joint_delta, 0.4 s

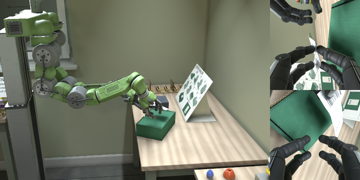R joints 12 -10 66 56 54 -105 5, 620 -220 935, 48 27 -84, 80 25 54, 15, tips 18 -16 147, 18 15 147, -18 15 147, -18 -16 146. L joints -25 -17 46 68 32 -26 -19, 618 -101 940, 80 -56 -24, -20 14 -97, 1, tips 19 10 146, 18 -8 145, -18 -8 145, -18 17 145. Torso joints 705. Base. Camera 265 -1641 1599, 16 93 -34, 98 -17 -2

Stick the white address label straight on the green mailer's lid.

R500500500500500500500501t500499500i500500500m500500500r500500500 L481489534477369446578499t500499500i500502500m500502500r500499500 B500500500
